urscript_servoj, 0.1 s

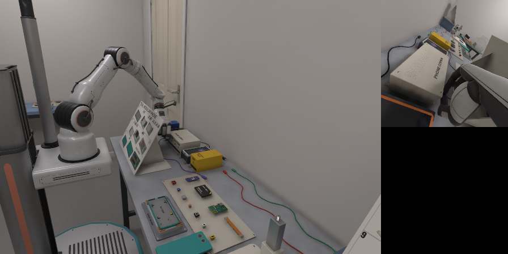R joints -37 43 89 -56 95 119, 547 215 35, 1 -4 -100, -15 -99 4, 0, tips 24 51 155, 26 82 158, 9 64 89, -15 61 80, -31 60 72. Torso joints 490. Base. Camera 96 -1029 590, 42 84 -33, 90 -44 4
servoj([-0.6380, 0.7466, 1.5480, -0.9777, 1.6612, 2.0841])
rq_move(254)
set_thumb([0.024, 0.051, 0.155])
set_index([0.026, 0.082, 0.158])
set_middle([0.009, 0.064, 0.089])
set_ring([-0.015, 0.061, 0.080])
set_little([-0.031, 0.060, 0.072])
set_torso([0.490])
set_base([0.000, 0.000, 0.0000])

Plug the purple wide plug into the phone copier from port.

servoj([-0.6327, 0.7605, 1.5237, -0.9813, 1.6725, 2.0729])
set_thumb([0.029, 0.074, 0.142])
set_index([0.030, 0.059, 0.143])
set_ring([-0.015, 0.062, 0.079])
set_base([0.000, 0.000, 0.0001])
